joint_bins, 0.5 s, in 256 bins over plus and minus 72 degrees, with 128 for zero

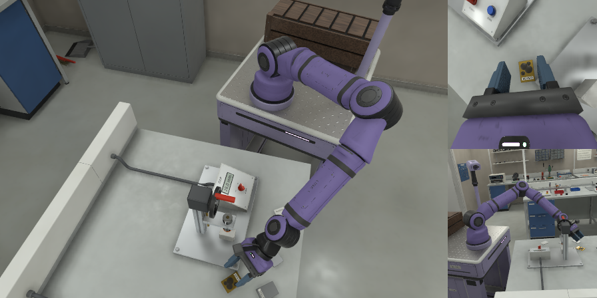R joints 121 -70 126 94 5 7 -112, 956 127 89, 68 -39 -62, -49 -87 1, 50. Camera 1185 212 1002, -53 -29 -80, -47 88 0

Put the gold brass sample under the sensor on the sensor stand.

131 116 128 122 130 124 134 136
